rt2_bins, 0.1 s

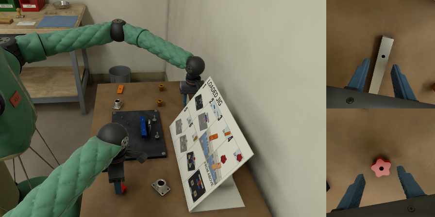R 516 -424 49, 0 0 -100, -5 -100 0, 60. L 899 -25 40, 0 0 -100, -99 17 0, 40. Camera 518 -959 764, 20 77 -61, 97 -22 4

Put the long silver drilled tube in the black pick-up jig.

0 128 128 128 128 128 128 117 128 129 122 128 128 128 162
